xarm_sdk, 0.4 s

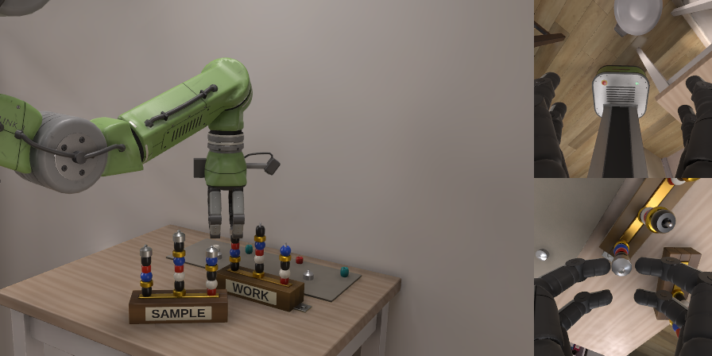R 307 -489 919, -1 0 -100, -100 5 1, 22, tips 19 -19 130, 18 19 131, -18 19 130, -18 -19 130. L 459 -10 987, 0 0 -100, 0 -100 0, 126, tips 18 74 147, 18 -74 147, -18 -74 147, -18 74 147. Base. Camera -658 -377 1253, 96 -18 -23, -18 -98 3
right.set_servo_cartesian([306.6, -488.8, 919.2, 179.7, 0.0, -93.0])
right.set_gripper_position(149)
right.move_thumb(18.7, -18.7, 130.5)
right.move_index(18.4, 19.4, 130.8)
right.move_middle(-18.4, 18.8, 130.5)
right.move_ring(-18.4, -19.4, 130.4)
left.set_servo_cartesian([459.3, -10.0, 986.9, -179.9, 0.1, 0.0])
left.set_gripper_position(850)
left.move_thumb(18.4, 74.0, 146.6)
left.move_index(18.4, -74.1, 146.5)
left.move_middle(-18.4, -74.1, 146.5)
left.move_ring(-18.4, 74.1, 146.5)
base.move(0.0, 0.0, 0.0)

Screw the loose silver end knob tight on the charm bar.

right.set_servo_cartesian([299.8, -489.3, 919.7, 179.9, 0.2, -69.1])
right.set_gripper_position(99)
right.move_thumb(18.7, -15.2, 128.5)
right.move_index(18.4, 11.5, 128.0)
right.move_middle(-18.4, 11.2, 128.0)
right.move_ring(-18.4, -11.8, 127.9)
left.set_servo_cartesian([459.3, -9.9, 987.0, -179.9, 0.1, 0.0])
base.move(0.1, 0.0, 0.0)
